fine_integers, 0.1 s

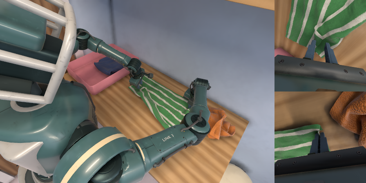R 649 -211 780, 14 3 -99, 0 -100 -3, 3. L 539 112 817, 31 9 -95, -91 -24 -33, 26. Base. Camera 29 -351 1475, 50 47 -72, 70 -72 2
64935,-21098,78037,-31056,33,-2187,264,53909,11186,81731,-22705,17444,-2894,2625,0,0,0

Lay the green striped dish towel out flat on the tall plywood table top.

64939,-21097,78036,-31057,30,-2184,0,55528,11249,81474,-24163,17429,-1601,2625,1,-24,-2
